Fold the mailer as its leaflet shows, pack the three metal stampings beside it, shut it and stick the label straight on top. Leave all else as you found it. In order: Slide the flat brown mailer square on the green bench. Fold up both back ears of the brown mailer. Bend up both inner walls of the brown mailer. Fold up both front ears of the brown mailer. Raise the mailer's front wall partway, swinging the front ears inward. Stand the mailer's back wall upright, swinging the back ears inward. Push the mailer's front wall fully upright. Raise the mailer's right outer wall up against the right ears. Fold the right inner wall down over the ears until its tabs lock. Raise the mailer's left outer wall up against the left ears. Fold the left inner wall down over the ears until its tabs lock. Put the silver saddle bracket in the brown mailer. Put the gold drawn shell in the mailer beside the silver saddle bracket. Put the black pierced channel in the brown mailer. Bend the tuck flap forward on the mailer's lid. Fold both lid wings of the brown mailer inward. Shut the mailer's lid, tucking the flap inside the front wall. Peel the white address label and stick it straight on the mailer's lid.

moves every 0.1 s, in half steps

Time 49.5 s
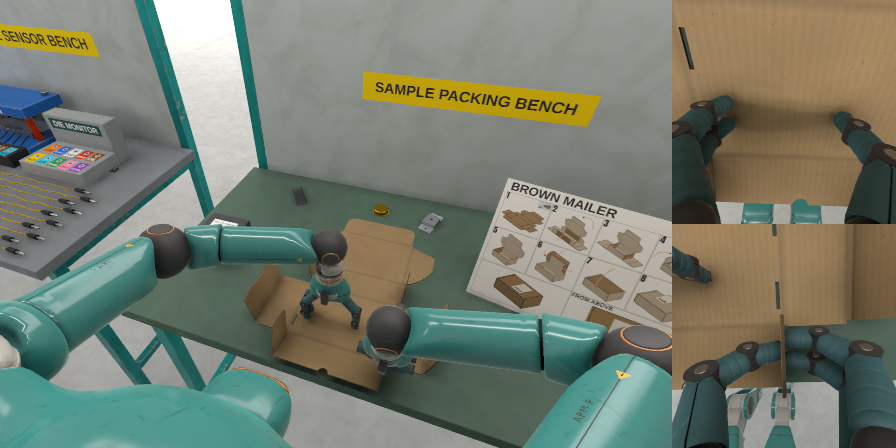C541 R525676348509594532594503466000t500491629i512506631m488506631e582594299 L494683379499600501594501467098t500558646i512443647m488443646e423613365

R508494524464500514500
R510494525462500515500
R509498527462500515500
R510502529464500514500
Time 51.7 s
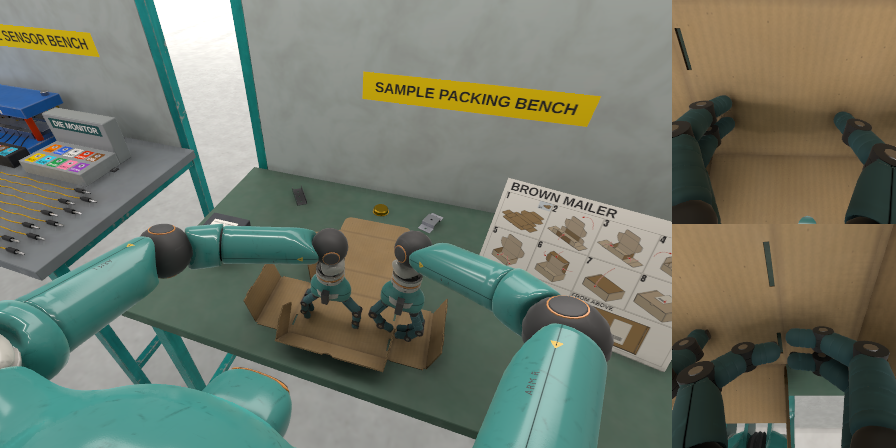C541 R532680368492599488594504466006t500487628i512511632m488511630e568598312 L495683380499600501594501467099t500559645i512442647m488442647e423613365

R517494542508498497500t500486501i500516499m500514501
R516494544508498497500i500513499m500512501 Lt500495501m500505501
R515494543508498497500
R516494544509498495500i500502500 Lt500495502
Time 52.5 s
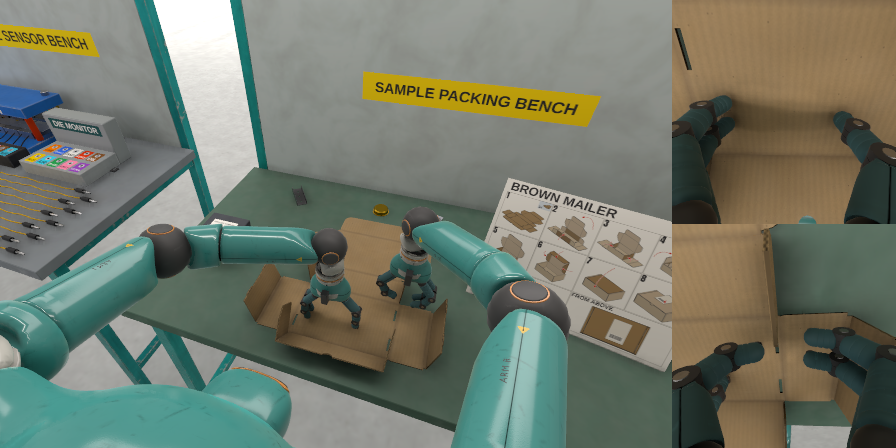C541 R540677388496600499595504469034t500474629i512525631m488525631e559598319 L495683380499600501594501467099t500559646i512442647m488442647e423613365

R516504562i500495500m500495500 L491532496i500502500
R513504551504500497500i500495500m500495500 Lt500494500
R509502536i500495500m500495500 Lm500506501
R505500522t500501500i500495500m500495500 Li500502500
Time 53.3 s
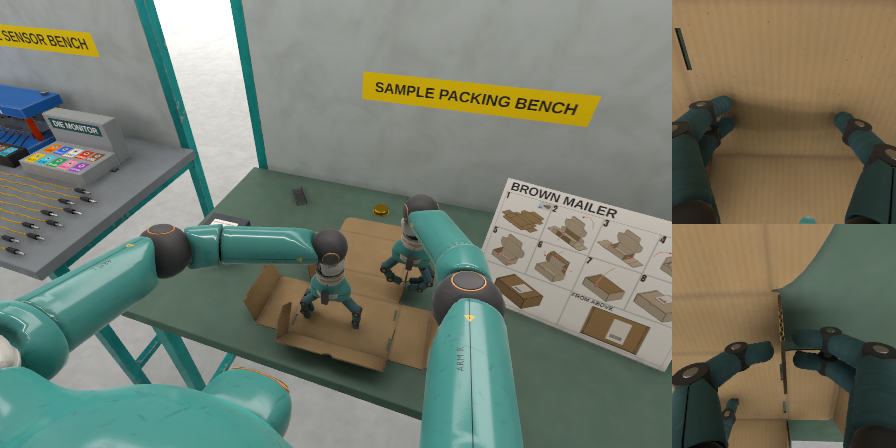C541 R542677398497600501595503469016t500482629i512515631m488515630e543602326 L495683380499600501594501467099t500559645i512443646m488442646e423613365

Rt500502500i500499500m500499500
Rt500504500i500495500m500495500 Lt500493502i500502501
hold
Rt500504500i500495500m500495500 Lm500507502
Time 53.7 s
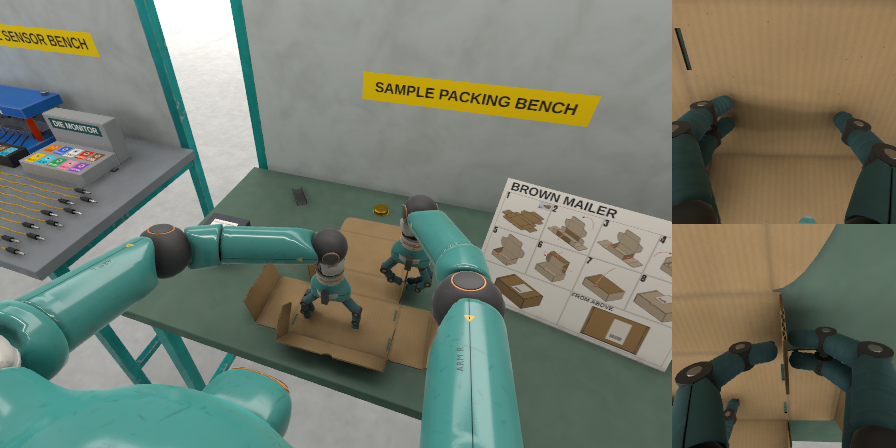C541 R542677398497600501595503469008t500486629i512511631m488511630e543602326 L495683380499600501594501467099t500559646i512443647m488442647e423613365

Rt500504500i500495500m500495500 Lt500493501
Ri500495500m500495500
Rt500504500i500495500m500495500
Rt500504500m500496500
Rt500505496i500496497m500496497 Lt500492501
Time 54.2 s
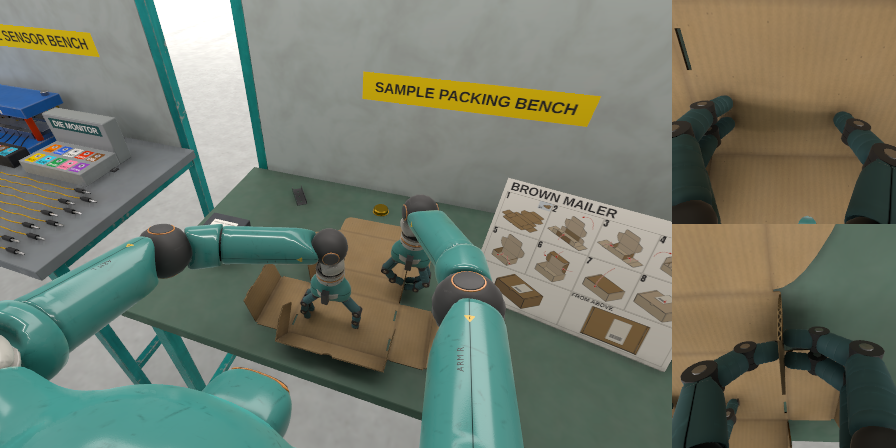C541 R542677398497600501595503469000t500490630i512506631m488506631e543602326 L495683380499600501594501467098t500559646i512443647m488442647e423613365

Rt500511491i500491493m500491493
Rt500516487i500487490m500487490 Lm500508502
Rt500515489m500488492
R501500503t500516489i500486492m500486492
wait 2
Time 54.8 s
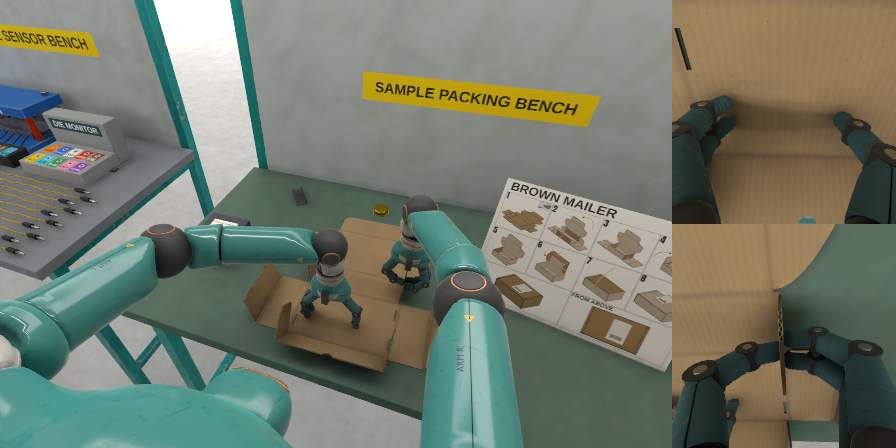C541 R542677398497600501595503469000t500491629i512506630m488506630e543602326 L495683380499600501594501467098t500558645i512443647m488442647e423613365

hold
Lm500509501
R501500503503500499500
R500500500511500496500
R498498495519500494500
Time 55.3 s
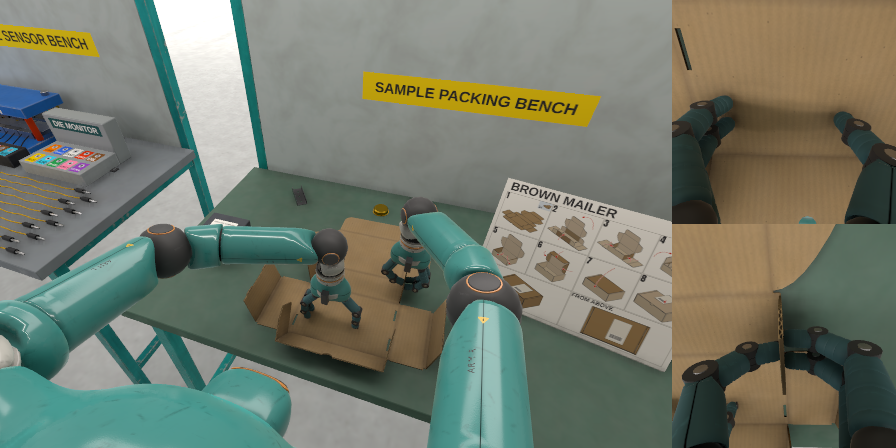C541 R542677398499600506595503469000t500491629i512506631m488506630e548601324 L495683380499600501594501467098t500559645i512443647m488442646e423613365

R495496491523500494500 Li500501500m500509502
R495496488529500492500
R494496486531500491500 Lt500491501
R494498481534500490500e555470465 Lm500510502
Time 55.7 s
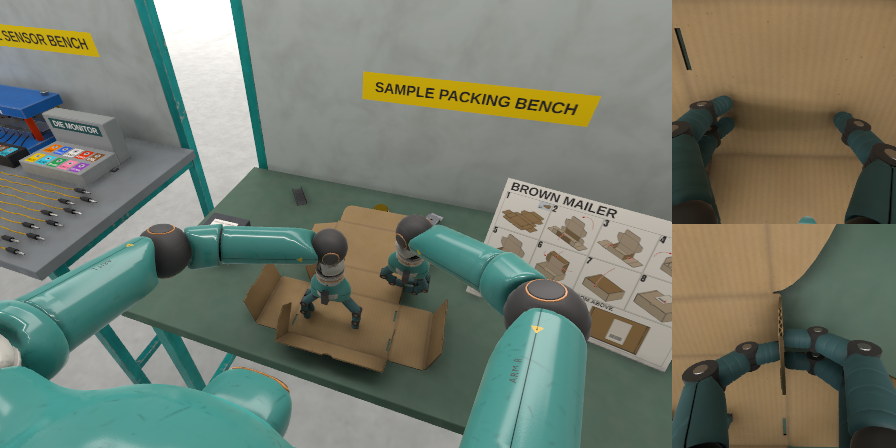C541 R541675396506596528595502470000t500491629i512506631m488506630e563595317 L495683379499600501594501466099t500558645i512443646m488442646e423613365

R494500481536500491500
R492502480536500491500i500486489
R491506478534500490500
R489512472529498490500 Lm500511502
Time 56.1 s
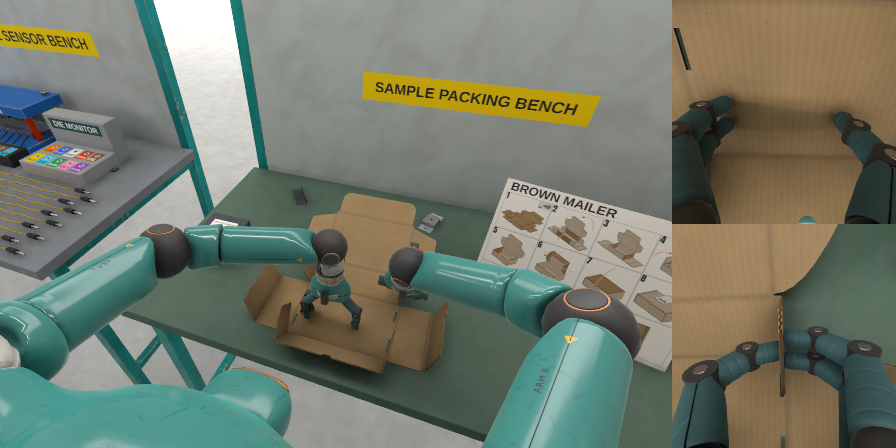C541 R540674393513585551595503470000t500491629i512506631m488506630e571592310 L494683379499600501594501465099t500558645i512443646m488442646e423613365

R485518468523498494500
R484524465507500499500
R485532463490500502500 Li500502501
R486540464479498505500 Lm500512502
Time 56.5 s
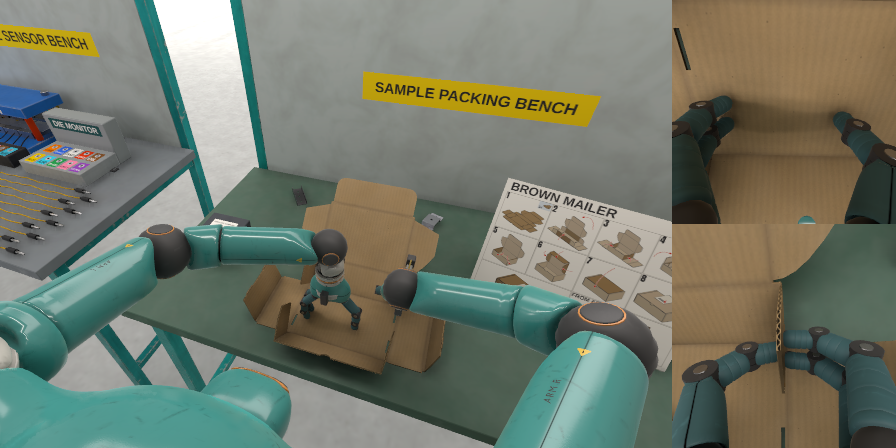C541 R538675387514582555595503470000t500491628i512506629m488506631e575594307 L494683379499600501594501465099t500558645i512443646m488442646e423613365

R487546467477498506500
R492548471477498506500i500486493m500486490
R494548477480498504500
R495538487487500503500 Lm500513502
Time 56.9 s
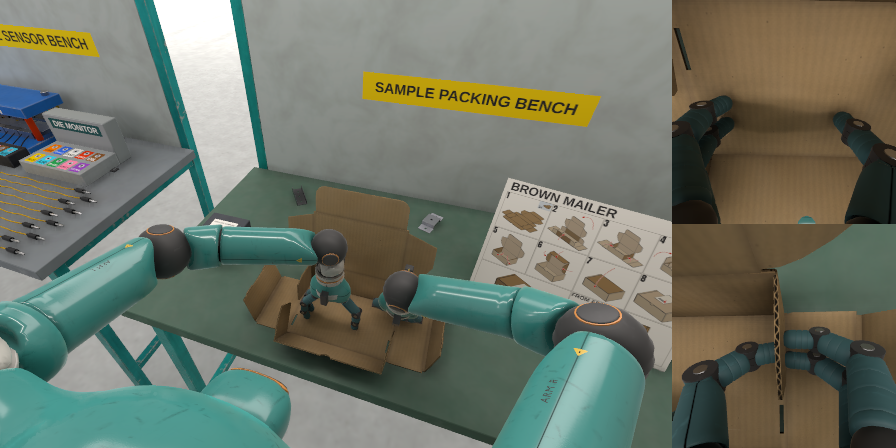C541 R535681381511589545596504471000t500491628i512507629m488506631e574595307 L494683379499600501594501465098t500558645i512443647m488442646e423613365

hold
hold
hold
L496514500
L498494499t500491501i500505500m500511501
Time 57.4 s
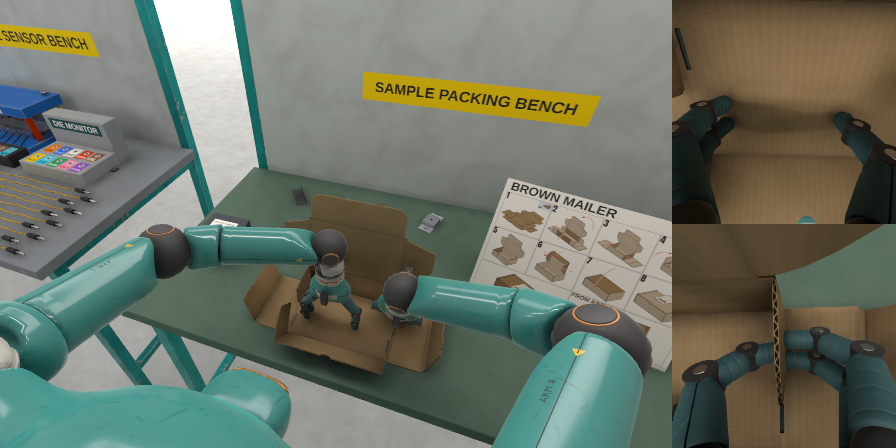C541 R535682381510589545595504470000t500491628i512507629m488506631e574595307 L494683379499600501594502465097t500558645i512443647m488443647e423613365

L496460498500498500500t500494500m500506500
R502514501496500500500 L494426499503498499500i500504500m500503499
L484412497505498498500i500505500m500503499
L474420494506498496500i500505500
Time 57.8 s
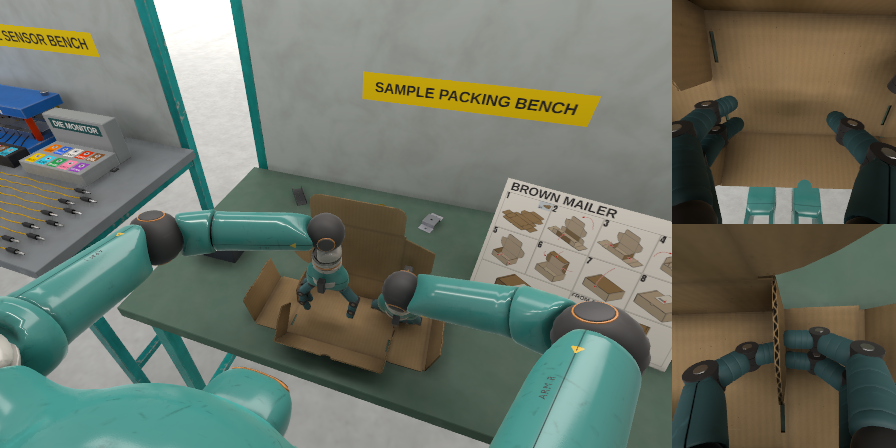C541 R535682381510589544595504470000t500491628i512506629m488506631e574595307 L492670378499600503594502466084t500552646i512448647m488452647e419606368

L475446497t500498500m500505499
L481474497503500499500t500496500i500505500m500505497
L487492498t500495500i500505499m500505495
L489500499500500500500i500505498m500505493
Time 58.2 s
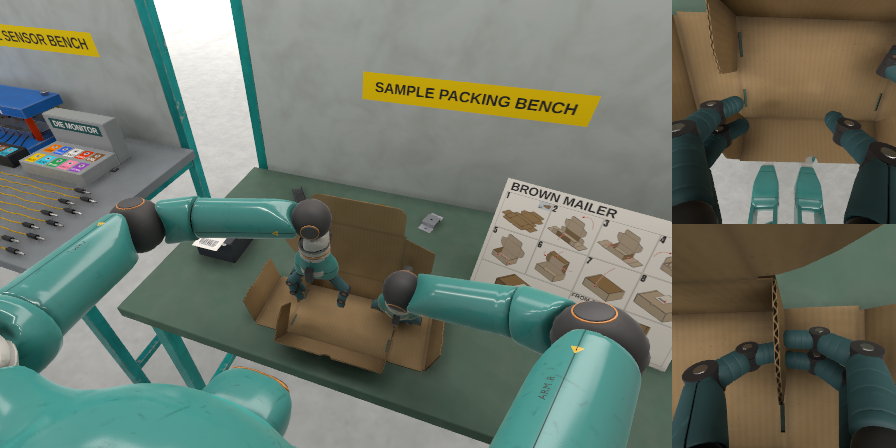C541 R535682381510589544595504470000t500491628i512506629m488506631e574595307 L488661378501600507594501467075t500548646i512454646m488459644e413602370

L488504501t500497500i500505496m500504493
L488504501500500500500t500497499i500506493m500504493
L491504500t500496497i500505493m500505493
L491504500501500498500t500495494i500504493m500505493
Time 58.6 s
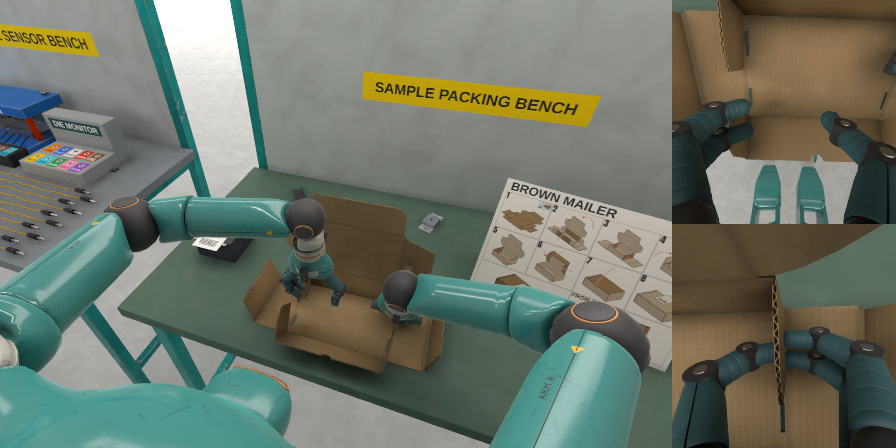C541 R535682381510589544595504470000t500491628i512506629m488506631e574595307 L486661378501600507594501467064t500544645i512462640m488465635e411602370

L489502499t500495493i500504493m500505495
L488502501t500495493i500504494m500505498
L491502500t500496494i500505495m500504500
Ri500485492 L491502500500500500500t500496494i500505497m500505500
